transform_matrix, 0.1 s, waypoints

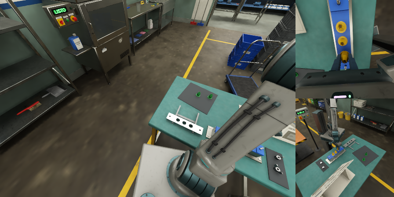R 298 -274 102, 0 1 -100, -94 34 0, 23. Base. Camera -2 163 688, 62 11 -78, 17 -98 0
matrix: -0.337 -0.942 0.003 0.298 -0.942 0.337 0.005 -0.274 -0.006 -0.001 -1.000 0.102; gripper: 0.023
base: 0.000 0.000 0.000

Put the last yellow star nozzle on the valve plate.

matrix: -0.322 -0.947 0.003 0.297 -0.947 0.322 -0.001 -0.274 -0.001 -0.003 -1.000 0.098; gripper: 0.017
base: 0.000 0.000 -0.001
